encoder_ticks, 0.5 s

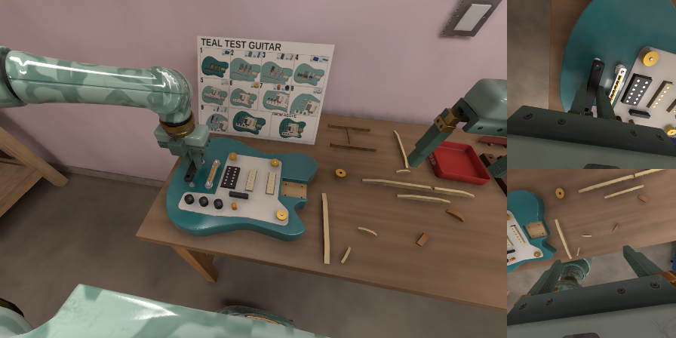R joints 116 61 -88 120 -117 126 -163, 393 -265 1120, 0 0 -100, 0 -100 0, 110. L joints 108 48 -113 111 117 -87 87, 449 229 949, 0 0 -100, 0 -100 0, 18. Torso joints 329. Base. Head 10 52. Camera 144 13 1358, 61 11 -79, 17 -98 0
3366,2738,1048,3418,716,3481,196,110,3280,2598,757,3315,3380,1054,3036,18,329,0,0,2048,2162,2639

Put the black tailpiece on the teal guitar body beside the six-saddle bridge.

3366,2738,1048,3418,716,3481,196,110,3264,2594,756,3307,3364,1064,3028,0,329,0,0,2048,2160,2640
